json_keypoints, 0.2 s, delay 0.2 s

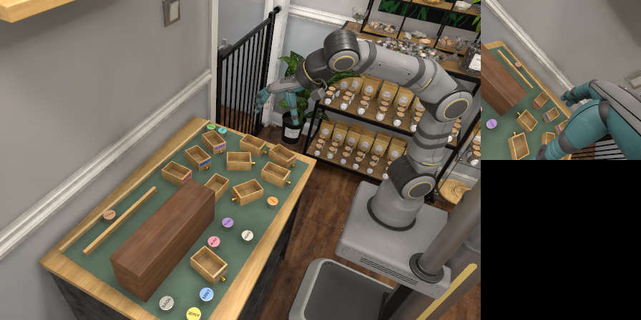R 422 195 455, 0 0 -100, 100 0 0, 81, tips 13 -10 103, 18 89 104, 3 90 105. Base. Camera 214 868 939, 29 -68 -68, -89 -45 7
{"arm": {"points": [422.2, 195.5, 575.4, 372.1, 195.4, 455.3, 472.7, 195.4, 455.5], "thumb": [12.6, -10.3, 103.3], "index": [17.8, 89.0, 104.3], "middle": [3.4, 89.6, 105.3]}, "base": [0.0, 0.0, 0.000]}

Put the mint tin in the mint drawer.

{"arm": {"points": [424.3, 196.4, 574.7, 374.1, 196.3, 454.7, 474.7, 196.3, 454.7]}, "base": [83.8, 40.9, 0.006]}
